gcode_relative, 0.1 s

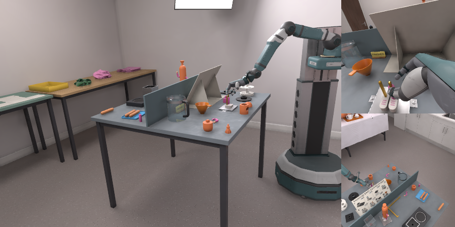R 236 -714 103, 63 -43 -65, -57 -82 -1, 13, tips 15 27 124, 15 67 126, 6 43 73. Base. Camera 1975 -891 536, -94 -14 -31, -13 99 -7

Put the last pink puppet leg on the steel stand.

G91 G1 X7.2 Y10.1 Z16.2 A2.6 B1.5 C2.1 S13.0
